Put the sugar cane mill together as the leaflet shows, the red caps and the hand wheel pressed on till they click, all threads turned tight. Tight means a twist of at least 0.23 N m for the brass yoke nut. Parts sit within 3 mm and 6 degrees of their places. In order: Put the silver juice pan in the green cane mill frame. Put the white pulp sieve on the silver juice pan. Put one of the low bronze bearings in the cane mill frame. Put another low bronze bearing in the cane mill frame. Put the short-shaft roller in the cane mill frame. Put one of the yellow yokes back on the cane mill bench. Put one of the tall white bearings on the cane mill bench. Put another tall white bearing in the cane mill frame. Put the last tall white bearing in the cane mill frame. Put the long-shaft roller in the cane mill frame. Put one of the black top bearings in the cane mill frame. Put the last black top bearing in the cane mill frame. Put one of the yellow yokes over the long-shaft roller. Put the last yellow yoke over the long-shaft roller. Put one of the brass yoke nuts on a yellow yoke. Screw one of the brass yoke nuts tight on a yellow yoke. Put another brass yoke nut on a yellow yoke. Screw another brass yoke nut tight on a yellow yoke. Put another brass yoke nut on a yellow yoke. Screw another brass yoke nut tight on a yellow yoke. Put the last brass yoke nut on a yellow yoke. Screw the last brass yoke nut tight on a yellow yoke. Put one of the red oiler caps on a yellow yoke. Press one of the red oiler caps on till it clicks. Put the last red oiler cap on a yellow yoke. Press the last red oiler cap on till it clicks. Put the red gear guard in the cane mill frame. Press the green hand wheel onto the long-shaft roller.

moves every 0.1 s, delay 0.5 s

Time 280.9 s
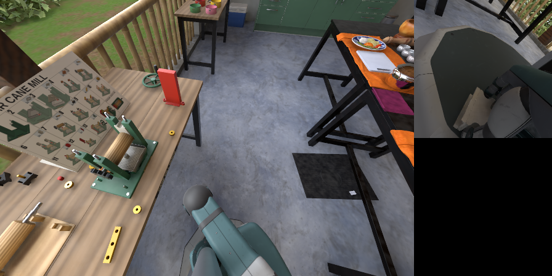C557 R522766240509599505549500413032t515513624i515578626m506544574e493627269 E568557

Rt500507499i500492498m500500499
Rt501514498i501486497m500500497
Rt501519496i502481495
Ri502483496m500500497
Rt501519496i502482495m500500497
Ri502481495m500500497
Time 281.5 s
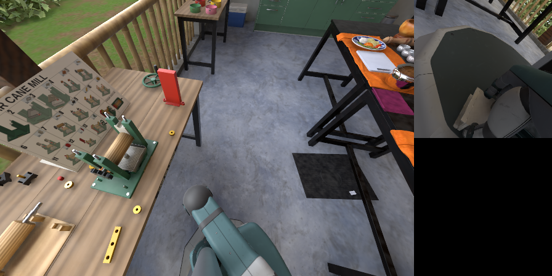C557 R522766240509599505549500413027t515516624i515573626m506544574e493627269 E568557

R500496500m500500497
R500490500m500500497
R500485500
R500483500m500500497
R500484500
R500485500m500500497
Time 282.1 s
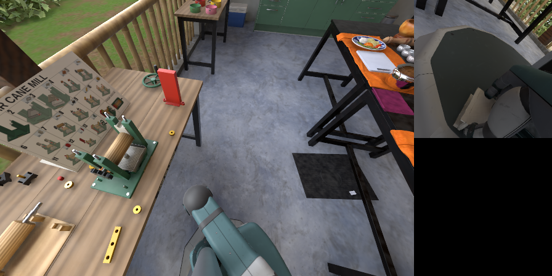C557 R522766240509599505549500413024t515518624i515571625m506544569e493627269 E568557

R500489500
R500495500
Rm500501499
hold
hold
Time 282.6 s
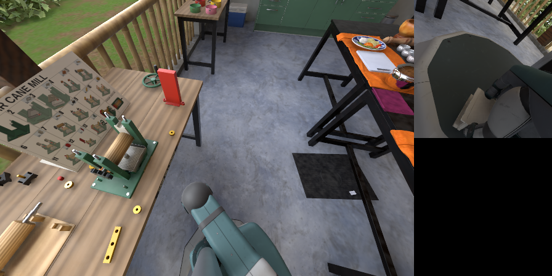C557 R522759240509599505549500413024t515518624i515571625m506544565e492620270 E568557

R499492505502503500500
R498483511503506499500
R497479514504507499500
R497479515504508499500
R495477519506510498500
R493475523507511498500
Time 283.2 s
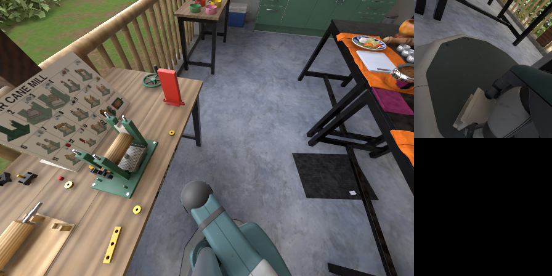C557 R522756240509599505549500413024t515518624i515571625m506545563e492617270 E568557

R491472527508513498500
R491470530509515497500
R491469531509516497500
R491469531508516497500
R492469531508516497500t500519496
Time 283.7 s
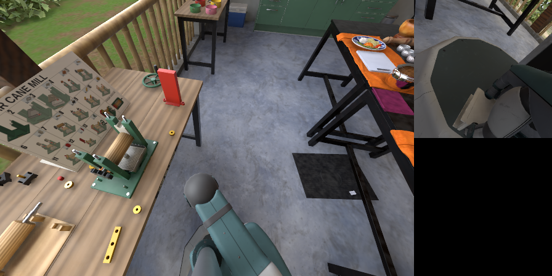C557 R520745248512599511536506407024t515518624i515571625m506545563e497604273 E568557

R493470530509516498500
R494471527509516498500
R495471525509516498500
R496472523509516498500
R497474520509515499500
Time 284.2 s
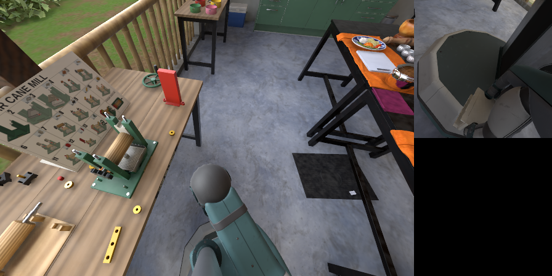C557 R516729264522595522511520403024t515518624i515571625m506545563e503587272 E568557

R497475518509515499500
R498475517508516499500
R499475516508516499500
R499476515509516500500
R499476515509516500500
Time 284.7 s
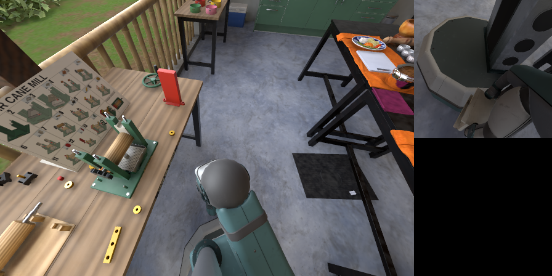C557 R514713279533590529483536408024t514519624i515571625m506545563e510572268 E568557

R499476515508516501500
R499475516508517501500
R500475516508517501500
R501475516508517502500
R501475516508517502500
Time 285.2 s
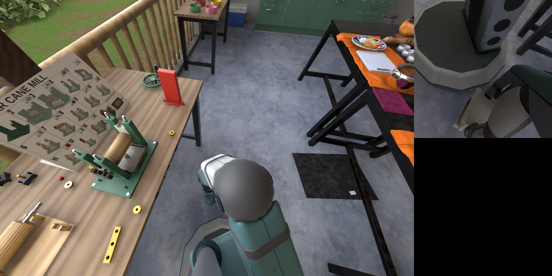C557 R514700289543584532458550424024t514519624i515571625m506545563e515561263 E568557

R501475515507517502500
R501476516507517502500
R501476516507517503500
R502475516507517503500
R502475516507517504500
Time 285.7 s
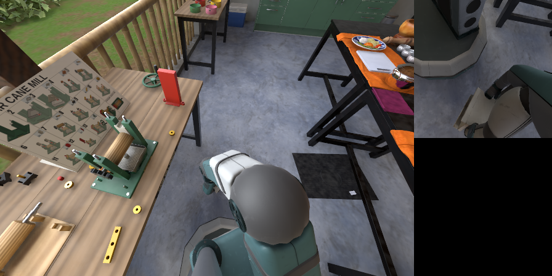C557 R514686297551581529437559449024t514519624i515571625m506545563e521552257 E568557

R503475516507517504500
R503475516507517504500
R503475517507517505500
R504475517507517505500
R504475516506517505500
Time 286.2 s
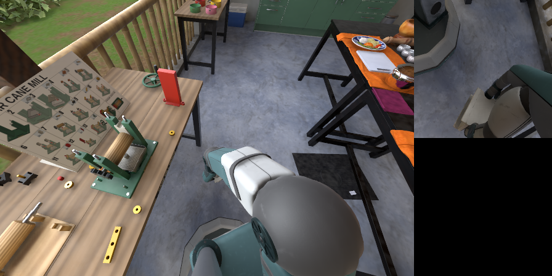C557 R515673306556580522422560480024t514519624i515571625m506545563e526545250 E568557

R504474516506517505500
R505475516506516506500
R505476516506516506500
R505477515506515506500
R504482511505511505500
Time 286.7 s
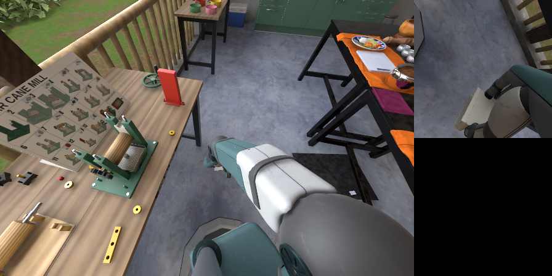C557 R516660314555582514417553514024t514519624i515571625m506545563e531540244 E568557

R503488507503508503500
R502494504
R501498501501501500500
hold
hold
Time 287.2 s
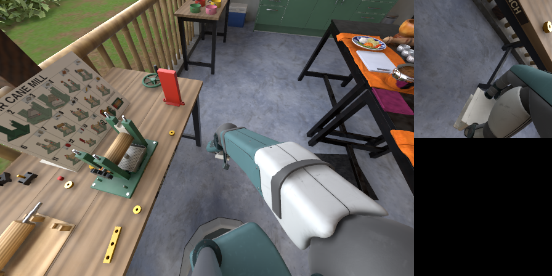C557 R518647322549587508421541545024t514519624i515571625m506545563e534537239 E568557

R500499500500500500500
R500497500
R500494500e500494501
R500490500e500489501
R500486500e500485501
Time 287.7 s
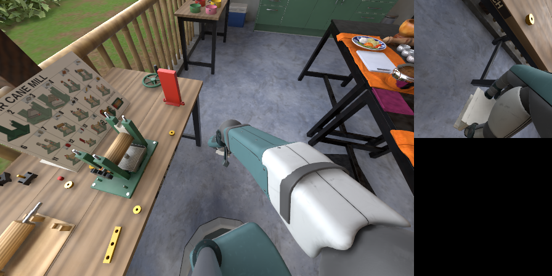C557 R519643324547588507423537551024t514519624i515571625m506545563e535536237 E568557

R500482500e500482500
R500477500e500479499
R500474500e501478498
R500474500e501478498
R500478500e500479499
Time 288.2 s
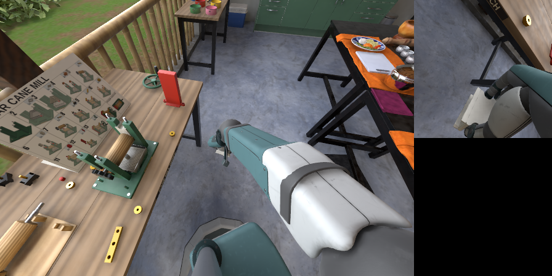C557 R519643324547588507423537552024t514519624i515571625m506545563e535536237 E568557

R500480500e500480500
R500480499e500480500
R501480499e500480500
R501480500e500480500
R500480500e500480501
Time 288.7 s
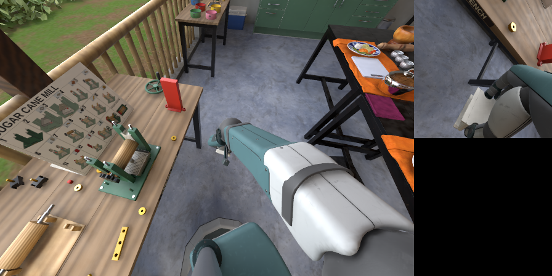C557 R519641325547588507423537551024t514519624i515571625m506545563e535536237 E568557

R500479500e500479500
R500479500e500479500
R500478500e500479500
R500479500e500479500
R500478500e500479500
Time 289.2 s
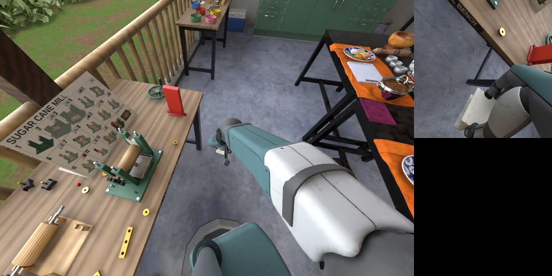C557 R519642324547588507423537551024t514519624i515571625m506545563e536535237 E568557

R500479500e500479500
R500479500e500479500
R500480499e500479500
R500479499e500479500
R500478500e500479500
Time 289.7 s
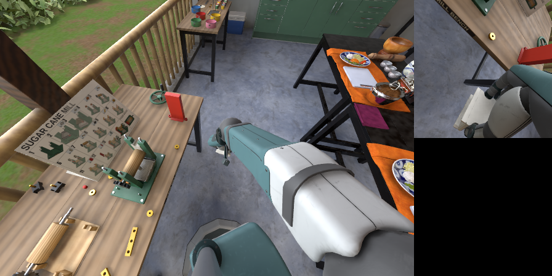C557 R519641324547588507423537551024t514519624i515571625m506545563e535535237 E568557

R500478500e500479500
R500480500e500479500
R500479500e500479500
R500479500e500479500
R500479500e500479500
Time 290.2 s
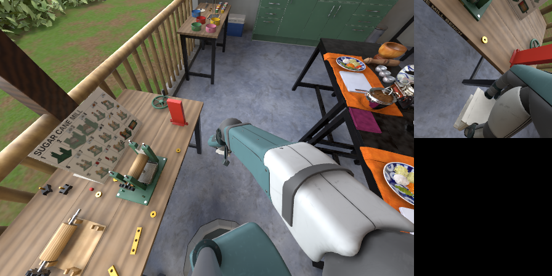C557 R519642324547588507423537551024t514519624i515571625m506545563e535536237 E568557

R501480499e500479500
R501479499e500479500
R500479500e500479500
R500482500e499480502
R500487500e499483503
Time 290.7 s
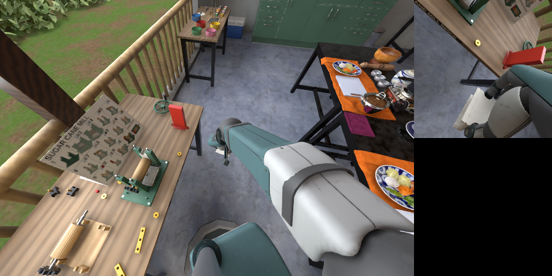C557 R519642325547588507423537551024t514519624i515571625m506545563e535536237 E568557

R500491500e500489502
Re500495501
hold
hold
hold
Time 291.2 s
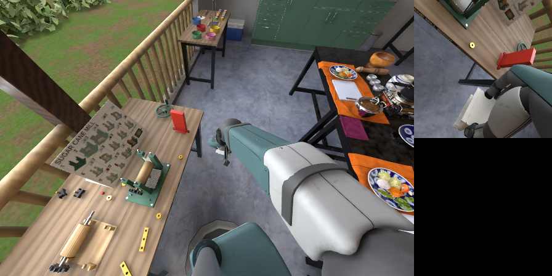C557 R519642324547588507423537552024t514519624i515571625m506545563e535536237 E568557

B506500503
B519500512
B535501523
B547501530
B551501532
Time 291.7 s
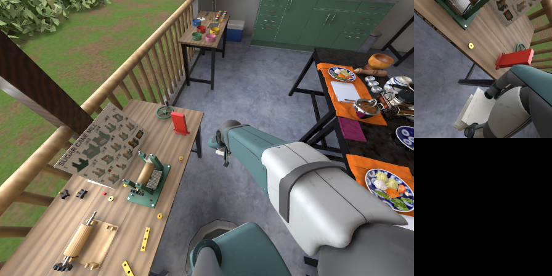C557 R519644324547588507423537551024t514519624i515571625m506545563e535537238 E568557

R499499500 B548501531
R498499499 B539501526
B524501516
R500499499 B507500508
B492500510
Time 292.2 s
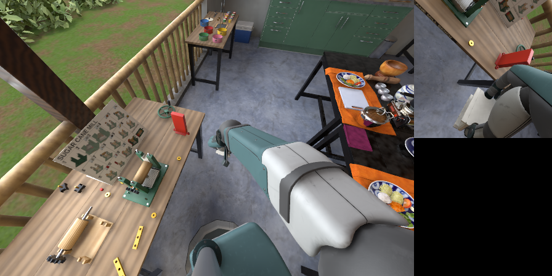C557 R519644325547588507423537551024t514519624i515571625m506545563e533537237 E568557

R498499499 B480500522
B469499537
R498499500 B460498550
R497499499 B452498559
B445497566
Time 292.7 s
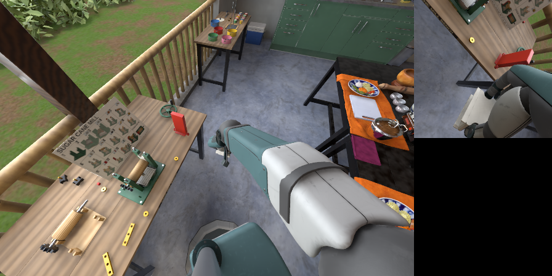C557 R518644324547588507423537551024t514519624i515571625m506545563e535537237 E568557

B440496573
B438496576
B438496575
B440496573
R500499499 B444496568
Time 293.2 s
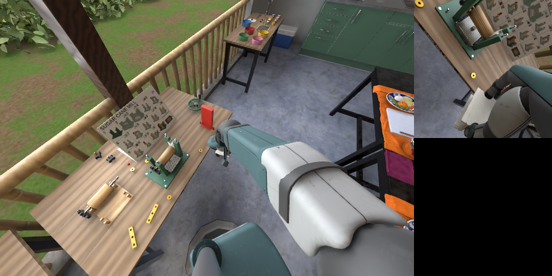C557 R518644324547588507423537551024t514519624i515571625m506545563e539537238 E568557

B450497559
B458498549
R502500500 B468498538
B478499527
R502500500 B489499512
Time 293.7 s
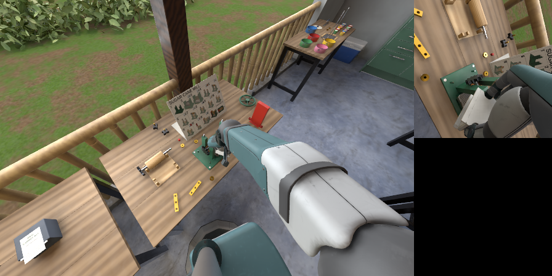C557 R519644324547588507423537551024t514519624i515571625m506545563e539537238 E568557

R503499500
hold
hold
hold
hold
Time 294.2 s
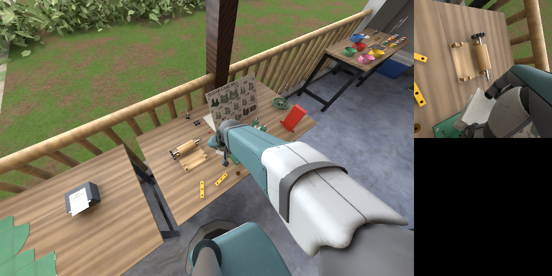C557 R519644325547588507423537551024t514519624i515571625m506545563e537537238 E568557

hold
R500500500
hold
hold
R500503501501504502500 B500500500
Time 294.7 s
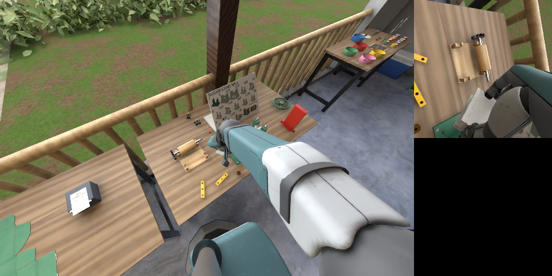C557 R519643324547588507423537551024t514519624i515571625m506545563e536537238 E568557

R501506502502508504500
R501509502504512506500
R501511503505515508500
R502513503505516508500
R502514503505516509500
